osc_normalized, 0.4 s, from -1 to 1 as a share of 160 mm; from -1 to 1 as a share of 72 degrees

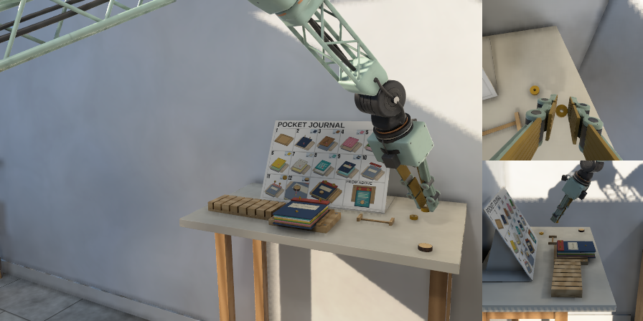R 1020 -616 83, 48 -27 -84, -45 -89 3, 22. Base. Camera -139 -732 423, 85 50 -19, 50 -87 -4

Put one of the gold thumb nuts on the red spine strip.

[-0.039, 0.678, 0.080, 0.017, 0.070, 0.277, 1.00, 0.000, 0.000, 0.000]
